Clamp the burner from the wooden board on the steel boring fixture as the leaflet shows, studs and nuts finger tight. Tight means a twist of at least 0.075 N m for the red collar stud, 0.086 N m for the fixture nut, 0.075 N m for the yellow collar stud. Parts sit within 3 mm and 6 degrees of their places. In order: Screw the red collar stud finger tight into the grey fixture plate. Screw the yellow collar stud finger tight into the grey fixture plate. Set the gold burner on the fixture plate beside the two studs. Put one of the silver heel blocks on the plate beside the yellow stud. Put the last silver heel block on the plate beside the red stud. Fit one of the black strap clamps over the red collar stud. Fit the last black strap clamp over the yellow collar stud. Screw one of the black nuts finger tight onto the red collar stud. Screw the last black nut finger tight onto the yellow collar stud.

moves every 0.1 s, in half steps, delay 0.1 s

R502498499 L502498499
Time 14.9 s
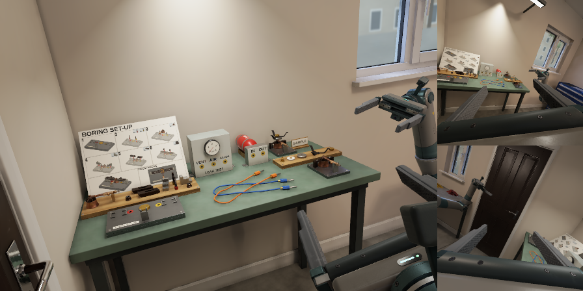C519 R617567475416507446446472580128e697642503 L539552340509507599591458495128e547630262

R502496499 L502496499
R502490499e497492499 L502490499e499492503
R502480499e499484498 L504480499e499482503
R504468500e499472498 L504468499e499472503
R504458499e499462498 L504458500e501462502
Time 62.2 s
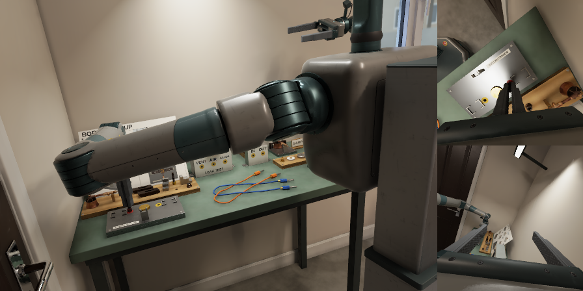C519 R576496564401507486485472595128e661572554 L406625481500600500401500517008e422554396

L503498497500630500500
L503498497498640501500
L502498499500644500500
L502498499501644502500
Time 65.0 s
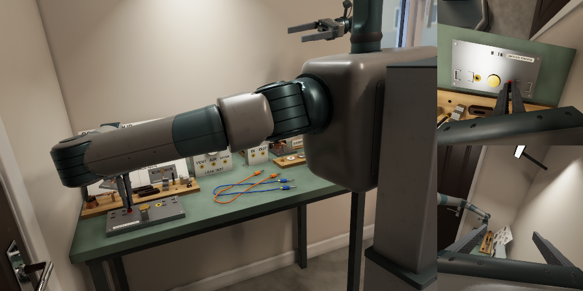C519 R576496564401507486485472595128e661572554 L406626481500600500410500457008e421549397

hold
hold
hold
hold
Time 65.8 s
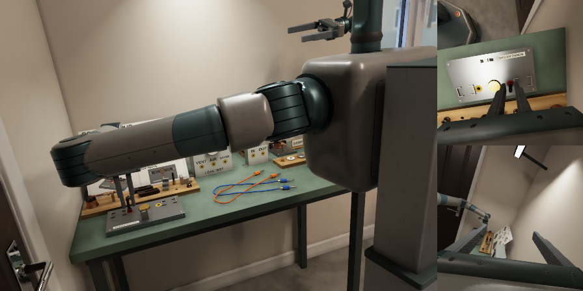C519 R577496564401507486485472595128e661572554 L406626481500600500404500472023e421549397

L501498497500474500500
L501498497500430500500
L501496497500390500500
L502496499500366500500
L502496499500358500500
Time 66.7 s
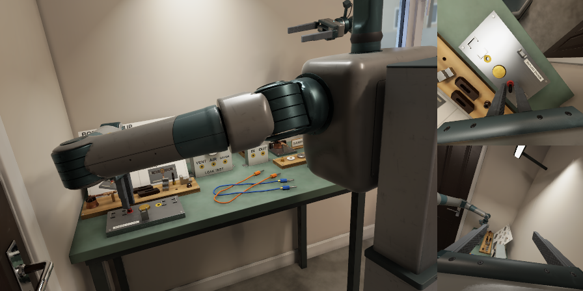C519 R576496564401507486485472595128e661572554 L406626481500600500495500400023e421550397

L502496499500354500500
L502498499500354500500
L502498499500356500500
L501498497500356500500
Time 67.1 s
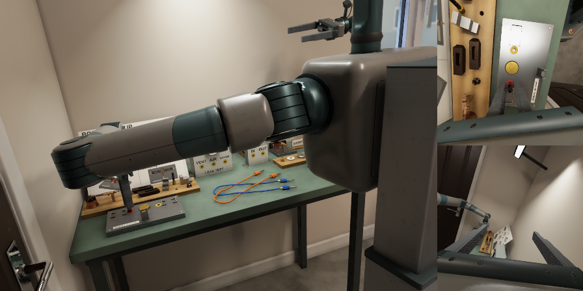C519 R576496564401507486485472595128e661572554 L406625481500600500570500429023e421551397

L501498497501356502500
L502496499501356502500
L502498499500356500500
L502498499500380500500
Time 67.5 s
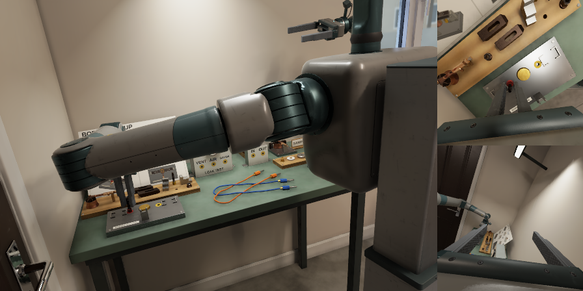C519 R576496564401507486485472595128e661572554 L406625481500600500600500504023e421552397

L502498499500424500500
hold
hold
hold
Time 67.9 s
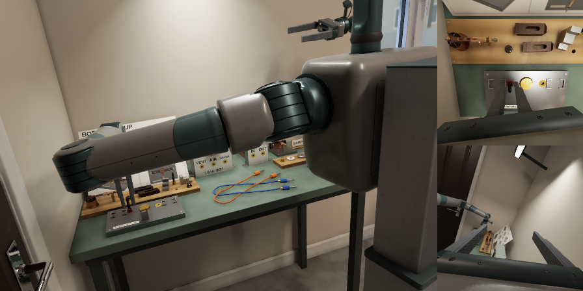C519 R576496564401507486485472595128e661572554 L406625481500600500589500546023e421553397

hold
L501502497
L501506497500504500500
L501510497
L502510499500506500500
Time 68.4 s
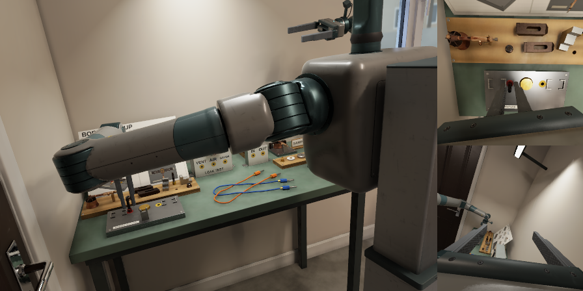C519 R576496564401507486485472595128e661572554 L406626481500600500589500545023e421553397

L502510499
L502510499501506502500
L502510499
L502508499500504500500
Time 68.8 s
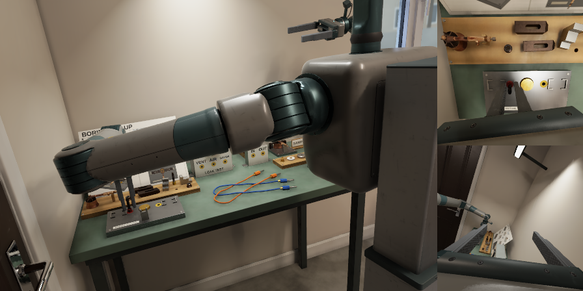C519 R576496564401507486485472595128e661572554 L406628481500600500591500542023e422554397

L501506497500504500500
hold
hold
hold
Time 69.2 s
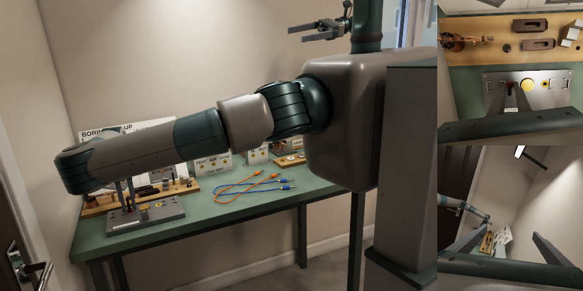C519 R576496564401507486485472595128e661572554 L406630481500600500592500540023e422554397

L502498499502500499477
hold
hold
L502498499500500500500
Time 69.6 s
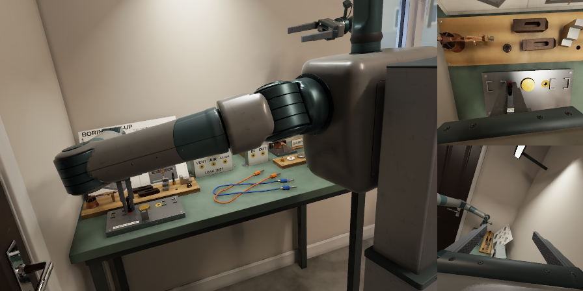C519 R576496564401507486485472595128e661572554 L406630480500600500592500540013e422554397

Le499496509
hold
hold
hold
hold
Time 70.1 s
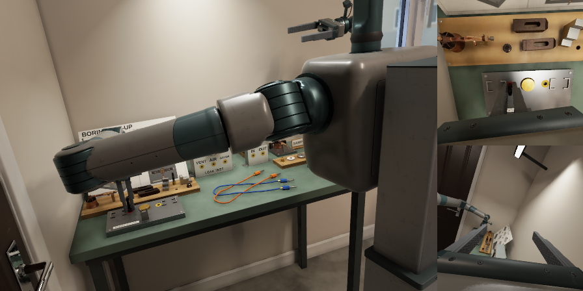C519 R576496564401507486485472595128e661572554 L406630480500600500592500540013e422553397

L502498499500544500500
L502498499500590500500
L502498499500626500500
L503498501500636500500
L503498501500640500500
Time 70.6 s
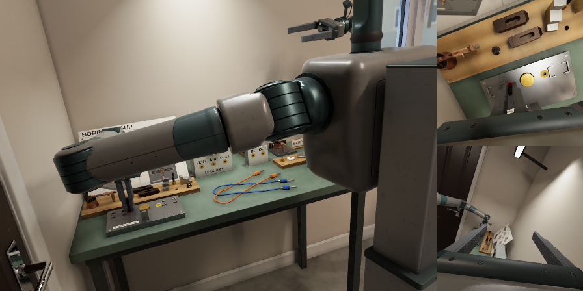C519 R576496564401507486485472595128e661572554 L406630480500600500600500493013e422553397

L503498501500640500500
L504498500500642500500
L504498500500642500500e499492503
L504498500500642500500
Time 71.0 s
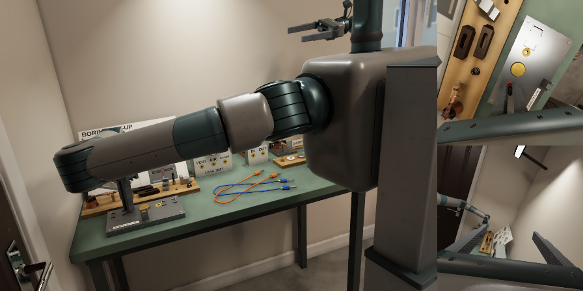C519 R576496564401507486485472595128e661572554 L406630481500600500564500423013e421552397

L504498500500634500500
L504498499500596500500
hold
hold
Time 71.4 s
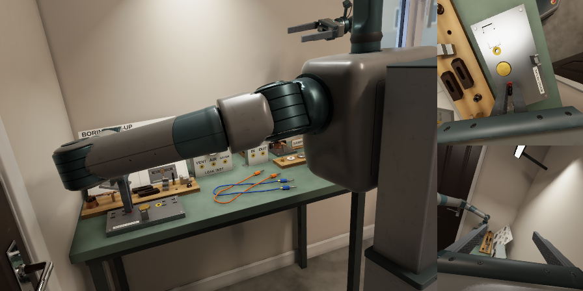C519 R576496564401507486485472595128e661572554 L406630481500600500501500400013e421552397

L504498499
hold
hold
L504498499500502500513
hold
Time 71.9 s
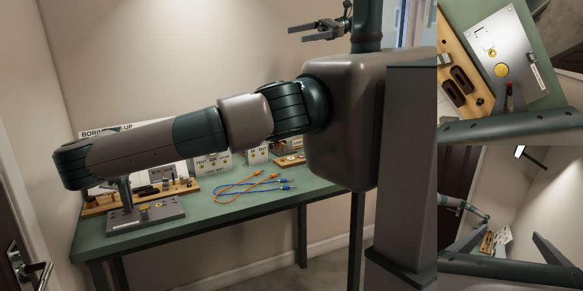C519 R576496564401507486485472595128e661572554 L406630481500600500497500400013e421551397

hold
hold
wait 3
L502492499
L502482499
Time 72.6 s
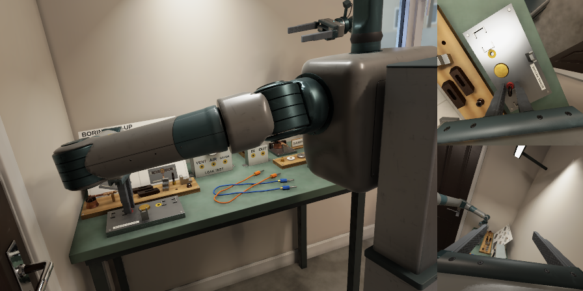C519 R576496564401507486485472595128e661572554 L406630481500600500496500400026e421551397

L502456499
L502434499
L502418499
L504418500500496500500
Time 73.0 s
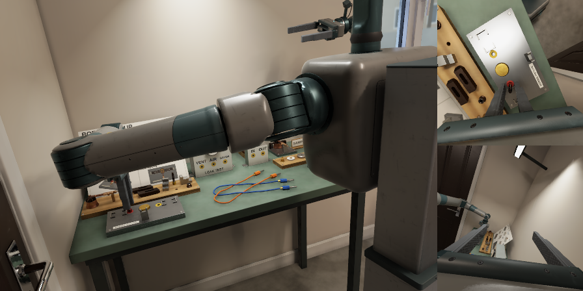C519 R576496564401507486485472595128e661572554 L406623481500600500496500400026e421549396

L508436510500478500500
L517460522499456498500
L528482541499426498500
L537494554500400500497
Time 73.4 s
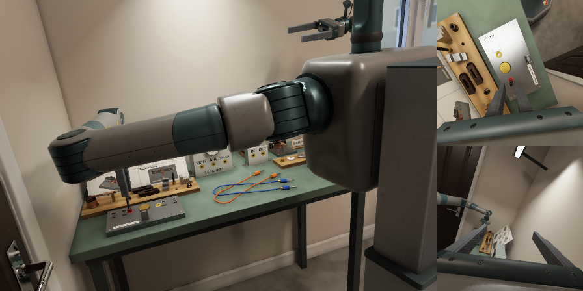C519 R576496563401507486485472595128e661572554 L408613483500600500511500401026e421547399

L543498565500380500500e501512566
L547500570500372500500e503510565
L549500569502368499500
L549500569500368500500
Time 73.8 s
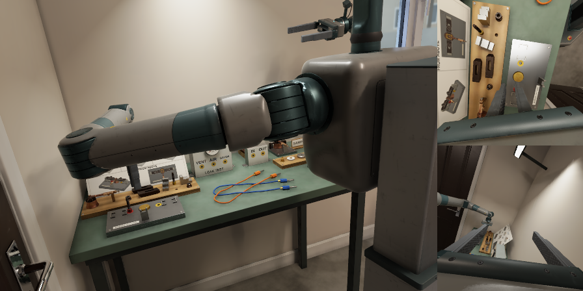C519 R576496564401507486485472595128e661572554 L415613493500600500570500429023e421549410

L547500570500366500500
L548500572500366500500
L548502572501366502500
L547502570501366502500
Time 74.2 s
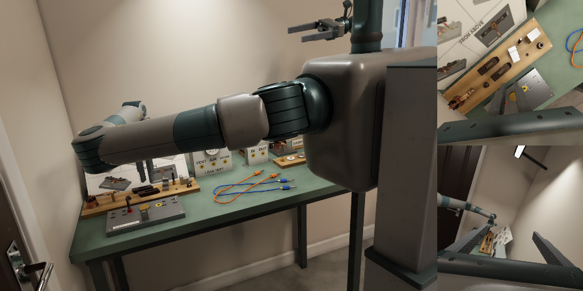C519 R576496564401507487485472595128e661572554 L423613505500600500600500498023e423552422

L547500570501366502500
L547500570502366499500
L547500570502366499500
L547502570502370499500
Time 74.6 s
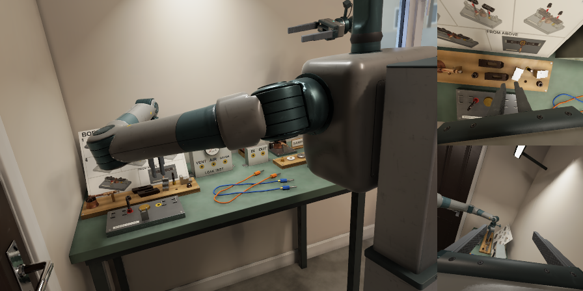C519 R577496564401507487485472595128e661572554 L431614517500600500573500568023e427555434

L543500565500378500500
L540500556500392500500
L527500539500422500500
L517500523501450502500e514502531
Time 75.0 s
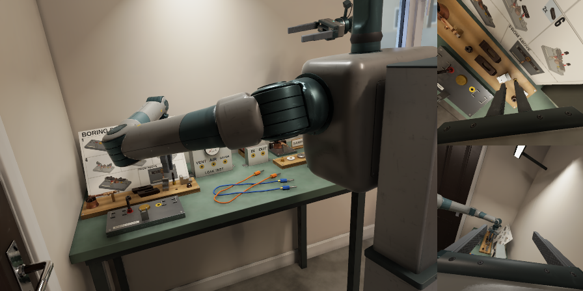C519 R577496564401507487485472595128e661572554 L438614528500600500514500599023e431557444

L508498510e506496517
hold
hold
hold
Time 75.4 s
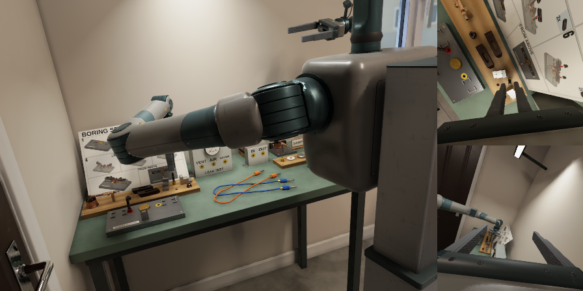C519 R577496564401507486485472595128e661572554 L439614530499600500499500600023e432557445

hold
hold
hold
L499498496
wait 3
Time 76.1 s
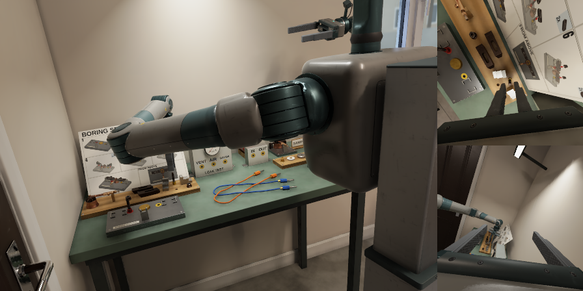C519 R577496564401507486485472595128e661572554 L439614530500600500499500600023e431557445

hold
L501514497500496500500
L501530497
L501544497500496500500
L499544498
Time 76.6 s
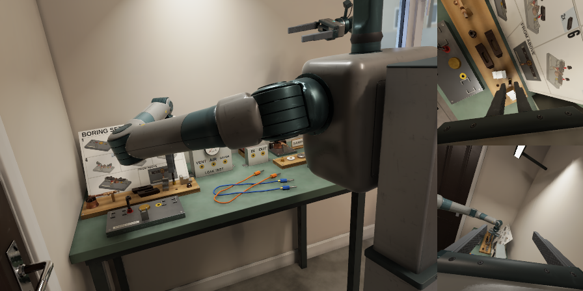C519 R577496564401507486485472595128e661572554 L439618530500600500497500600023e432559445

L499540496500498500500
L499534498
L501524497
L501516497
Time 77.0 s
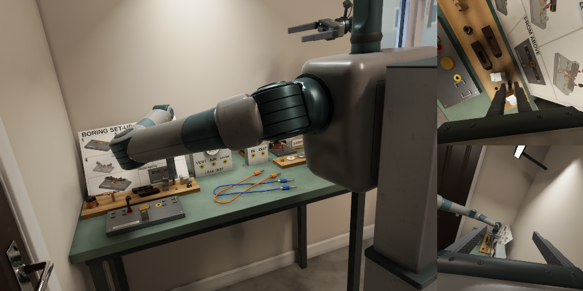C519 R577496564401507486485472595128e661572554 L439625530500600500496500600023e432562445

hold
hold
hold
L501498497502500499477
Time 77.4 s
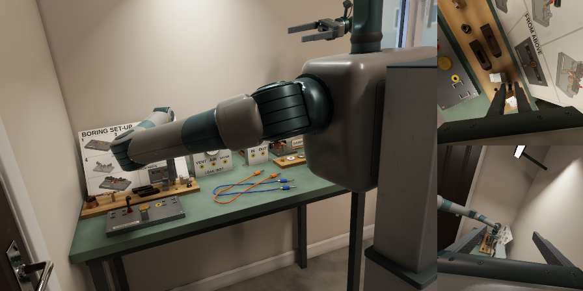C519 R577496564401507486485472595128e661572554 L439626530500600500496500600023e433562445

hold
hold
hold
hold
hold
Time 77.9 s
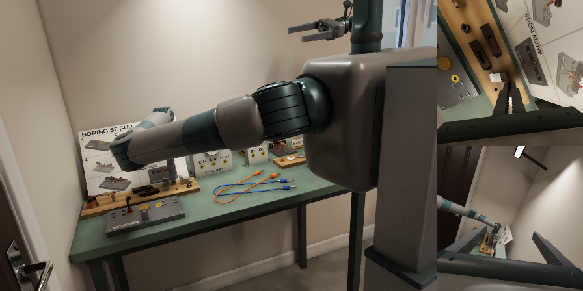C519 R577496564401507486485472595128e661572554 L439626530500600501496499600008e432562444

L499496498
L499492498
L499486498
L501478497
L501472497
L501468497
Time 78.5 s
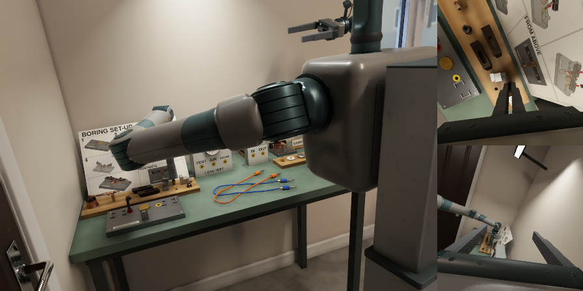C519 R577496564401507486485472595128e661572554 L439623530500600501496499600008e432561444

L501468497
L501472497
L502480499
hold
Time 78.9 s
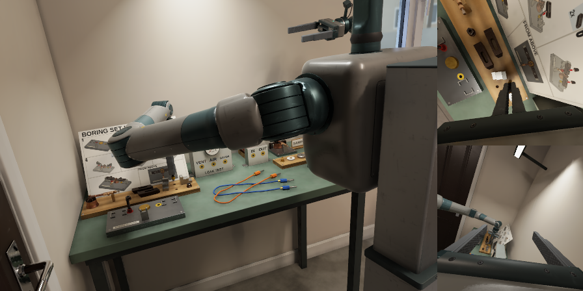C519 R577496564401507486485472595128e661572554 L439619530500600501496499600008e432559444

hold
hold
L498496488500492500500
L497494474500482500500
L490492438500454500500
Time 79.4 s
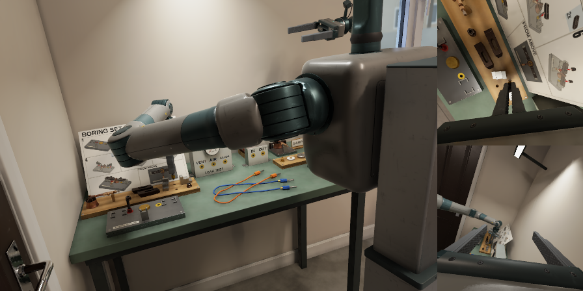C519 R577496564401507486485472595128e661572554 L439618529500600501494499600008e431559443

L482492400500426500500
L474496362499396498500
L470502340499380498500
L472510338499380498500
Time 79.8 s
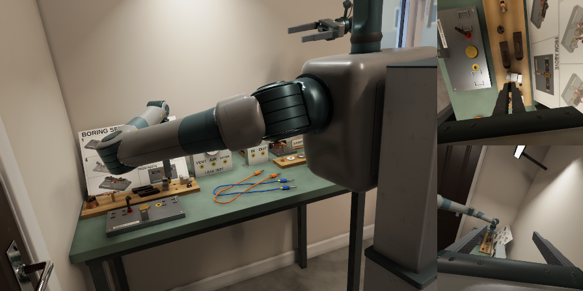C519 R577496564401507486485472595128e661572554 L435617513499600501453499588008e425560425

L473516354497390499500
L481512392497418499500
L490508433497448499500
L496502467499474498500
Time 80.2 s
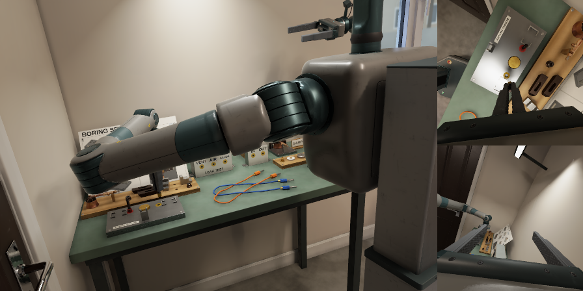C519 R576496563401507486485472595128e661572554 L431620491499600500412499547008e423559405

hold
hold
hold
hold
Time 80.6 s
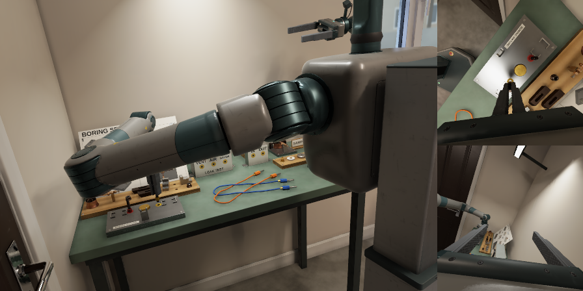C519 R576496564401507486485472595128e661572554 L430620488500600500408500540008e423559403

L502504499500508500500
L500512500500512500500
L500518500500512500500
L500518500
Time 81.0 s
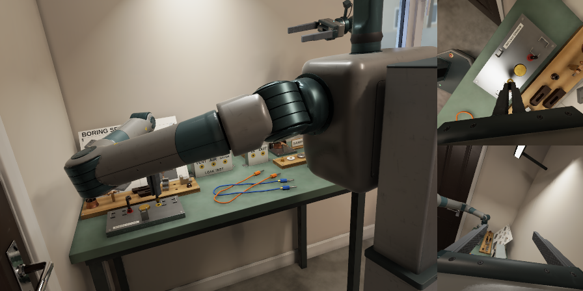C519 R576496564401507486485472595128e661572554 L430622488500600500410500545008e423560404

L501514497
L501510497
L501504497501500502500
hold
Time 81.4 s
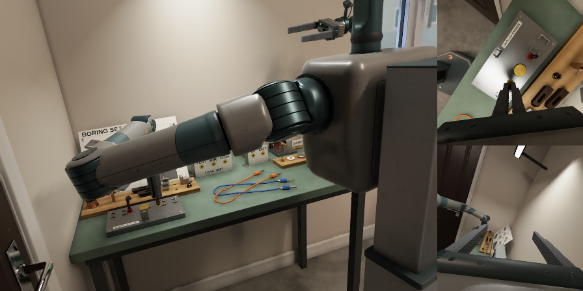C519 R577496564401507486485472595128e661572554 L430624488500600500411500546008e423560403

hold
L501502497500546500500
L501502497500592500500e498488505
L501502497500628500500
L501502497500640500500
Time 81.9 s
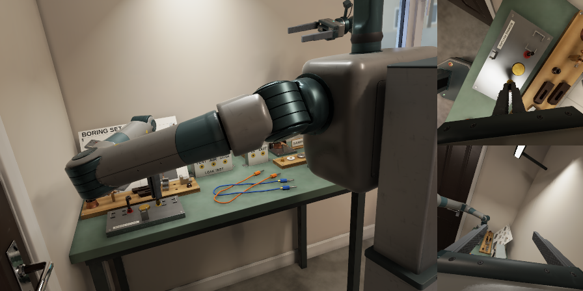C519 R577496564401507486485472595128e661572554 L430624488500600500435500576008e423559403

L501502497501644502500
L501502497501646502500
L501502497500646500500
L501502497500644500500
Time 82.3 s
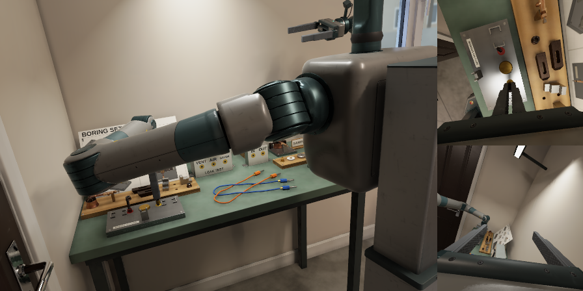C519 R577496564401507486485472595128e661572554 L430624488500600500502500600008e422557403

L501502497500644500500
L501502497501644502500
L501502497501646502500
L501502497500646500500e498490505
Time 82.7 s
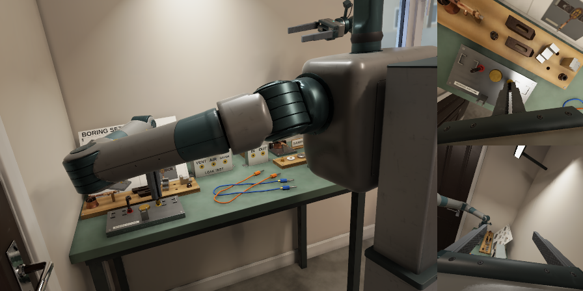C519 R577496564401507486485472595128e661572554 L430624488500600500574500567008e422557403

L501502497500646500500
L501502497500644500500
L501502497500644500500
L501502497500646500500
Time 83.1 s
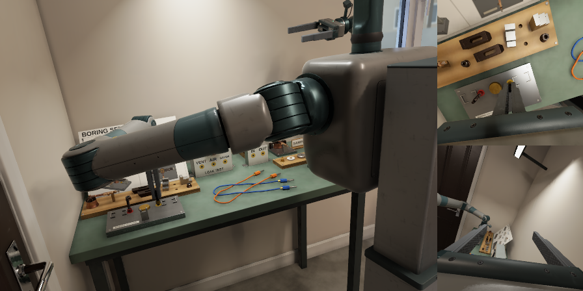C519 R577496564401507486485472595128e661572554 L430624488500600500600500491008e422555403

L501502497500646500500
L501502497500646500500
L501502497500644500500e499492503
L501502497500644500500
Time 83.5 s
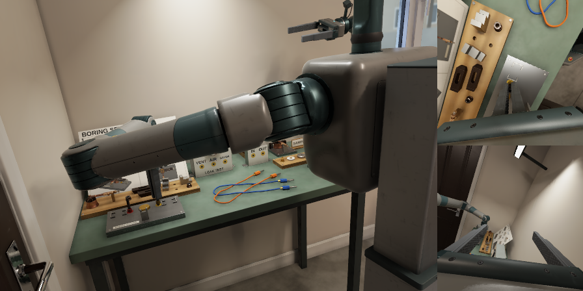C519 R577496564401507486485472595128e661572554 L430624488500600500560500420008e422554404

L501502497500644500500
L501502497500646500500
L501502497500646500500
L501502497500646500500
